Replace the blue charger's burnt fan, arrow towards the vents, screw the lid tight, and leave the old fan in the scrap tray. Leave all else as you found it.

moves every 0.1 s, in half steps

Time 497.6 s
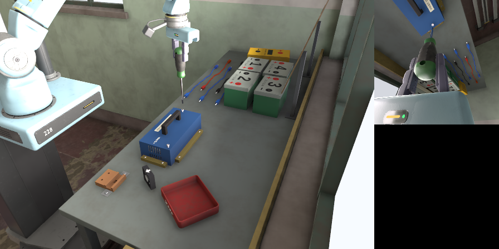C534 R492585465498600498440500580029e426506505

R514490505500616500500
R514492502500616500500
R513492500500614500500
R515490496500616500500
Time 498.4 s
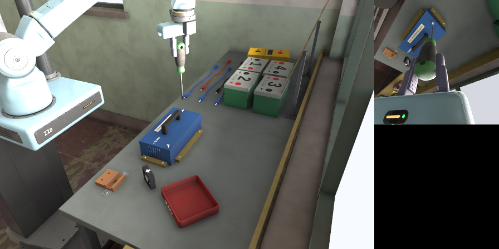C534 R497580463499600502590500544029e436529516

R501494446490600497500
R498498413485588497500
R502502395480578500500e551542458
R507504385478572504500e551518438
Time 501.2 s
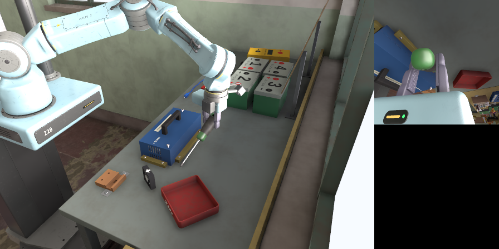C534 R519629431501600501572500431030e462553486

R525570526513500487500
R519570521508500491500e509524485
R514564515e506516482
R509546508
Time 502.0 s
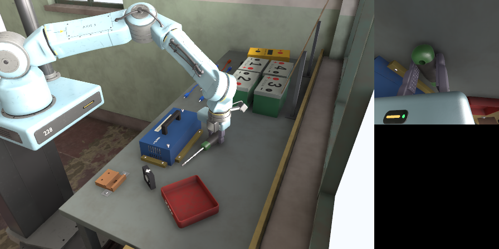C534 R523646436505600506572501431032e465562483

R502504499
R500498500502500499500
hold
hold
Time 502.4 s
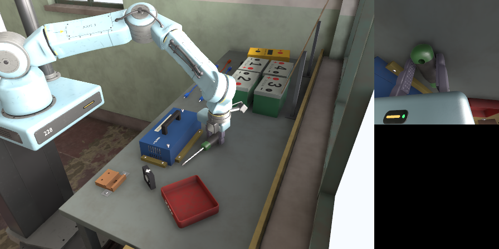C534 R524646436506600506572500431039e465562482

hold
R502478499502500496500
R503456498507500492500
R504430499513500487500
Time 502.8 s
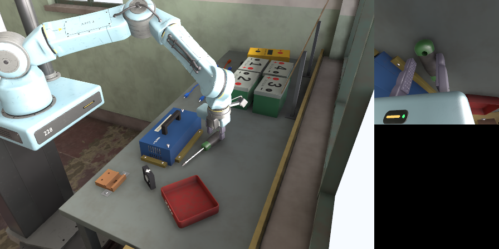C534 R524641435509599509572500431039e464557482

R503416500518500484500
R500408503519500482500
R492412503521498481495e477414477
R465424504522492480500e470406475
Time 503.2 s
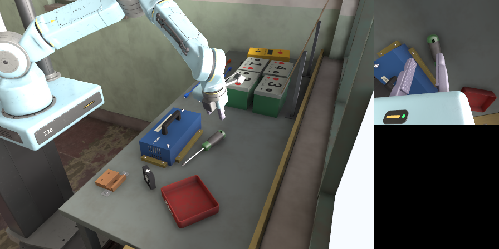C534 R523620436523594525573500432036e461540478

R432434507524484479500e467416487
R412446510527480479500e471436495
R403452512527478479500e472442486
R398454509528476481500e471442472
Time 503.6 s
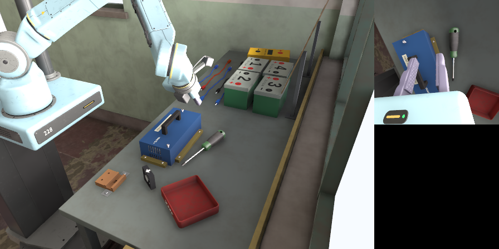C534 R506610438532584544581500442034e454524475

R399454510528476484500e473448465
R419464507523480487500e481464472
R441474505517486492500e488478479
R470488503509492495500e496492488
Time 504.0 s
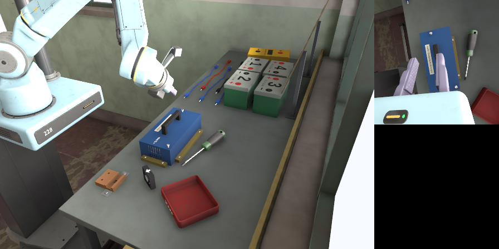C534 R487601439532571562589500454034e449515469

hold
R500500500501500502500
hold
hold
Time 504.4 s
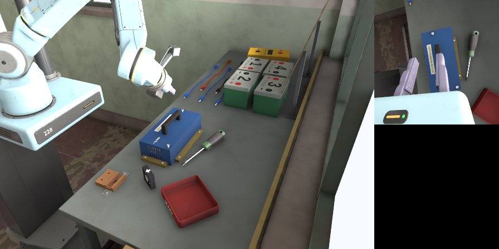C534 R487601439532571563589500455034e449515469

R503522508
R511544517
R517558525
R516562528e531558527
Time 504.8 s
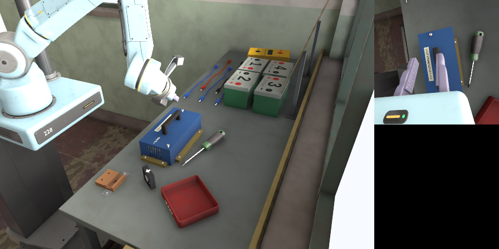C534 R489610443532571563589500455034e453521471

R515564526e533568535
R516562523e527564532
R509552515
R502542509
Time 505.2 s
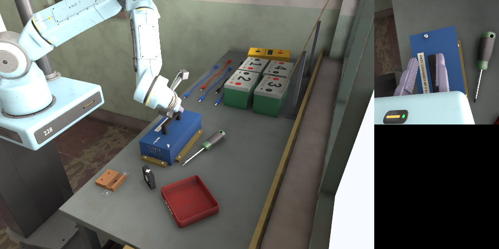C534 R492622448532571563589500455034e459534477

R497530502
R496520501
R498510501
hold
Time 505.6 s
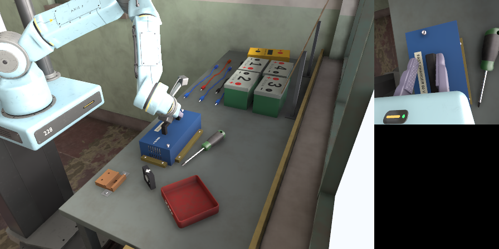C534 R492627448532571563589500455034e460538477

R500500500
hold
R500500500500500500466
hold
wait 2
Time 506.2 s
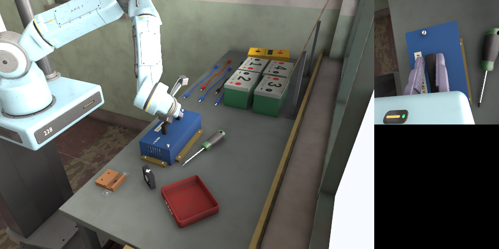C534 R492627448532571563589500455015e460538477

hold
hold
hold
hold
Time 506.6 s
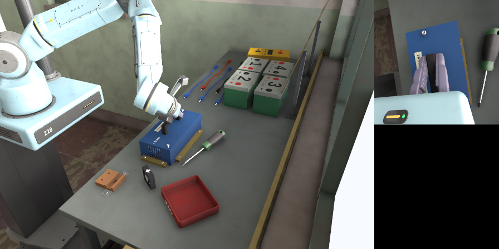C534 R492627448532571563589500455014e460538477

R500492500
R500482500
R500470500
R500462500
